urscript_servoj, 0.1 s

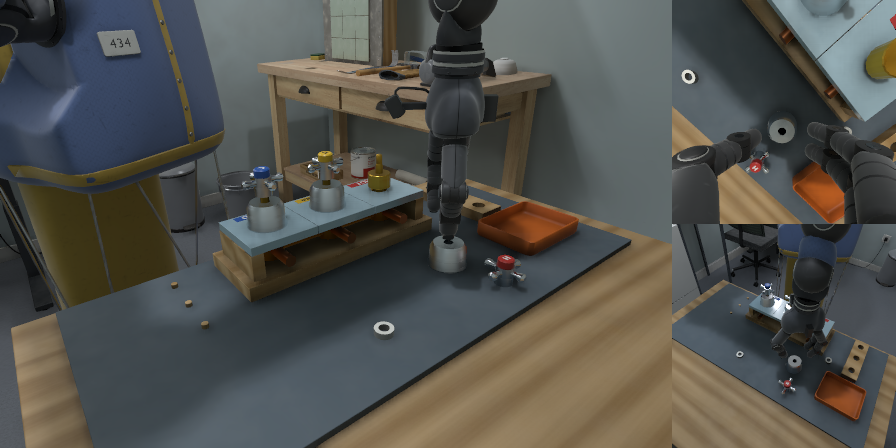R joints 118 18 -122 101 -62 21 58, 765 -32 911, 0 0 -100, -38 92 0, 58, tips 0 -41 176, 15 40 178, -15 40 178. Torso joints 596. Camera 941 -592 1165, -48 76 -43, 85 52 -3
servoj([2.0538, 0.3178, -2.1344, 1.7697, -1.0906, 0.3657, 1.0197])
rq_move(158)
set_thumb([0.000, -0.041, 0.176])
set_index([0.015, 0.040, 0.178])
set_middle([-0.015, 0.040, 0.178])
set_torso([0.596])

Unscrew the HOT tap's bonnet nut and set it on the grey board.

servoj([2.1083, 0.3192, -2.1000, 1.8218, -1.1153, 0.4055, 1.0674])
rq_move(163)
set_thumb([0.000, -0.039, 0.176])
set_index([0.015, 0.038, 0.178])
set_middle([-0.015, 0.038, 0.178])
set_torso([0.595])
